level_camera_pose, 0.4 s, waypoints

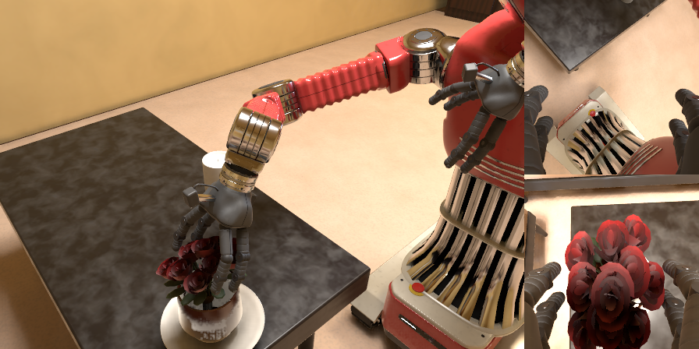R -100 538 508, -37 88 -31, -63 1 77, 107, tips 19 -61 149, 18 62 149, -18 59 151, -18 -62 149. L 344 385 686, -40 85 34, 4 -35 94, 126, tips 18 74 147, 18 -74 147, -18 -74 147, -18 74 147. Camera 1185, 0 57 82, 100 1 0
R475634377463588469437501577107t500500500i500500500m500500500r500500500 L586596421460585534504465594126t500500500i500500500m500500500r500500500

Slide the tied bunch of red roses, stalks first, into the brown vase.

R475639377464588469437501577087t500515500i500484502m500486502r500511501
